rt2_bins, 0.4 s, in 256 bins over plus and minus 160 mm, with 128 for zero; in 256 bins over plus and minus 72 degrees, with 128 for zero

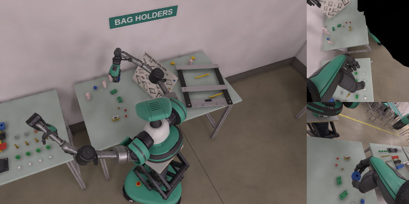R 569 -151 311, 7 -19 -98, -37 91 -20, 25, tips 15 27 124, 24 67 125, 5 67 125, -10 42 56, -22 41 51. L 477 516 356, -4 46 -89, -7 89 46, 44, tips 15 -17 125, 21 -76 125, 4 -76 125, -12 -77 122, -27 -79 109. Base. Camera -369 659 1652, 35 -49 -80, -76 -64 6

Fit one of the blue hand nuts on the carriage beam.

0 128 128 128 128 128 128 229 128 128 128 128 128 128 128 128 128 128 128 128 128 128 128 128 128 128 128 128 128 138 128 128 128 128 128 128 128 128 128 128 128 128 128 128 128 128 128 112
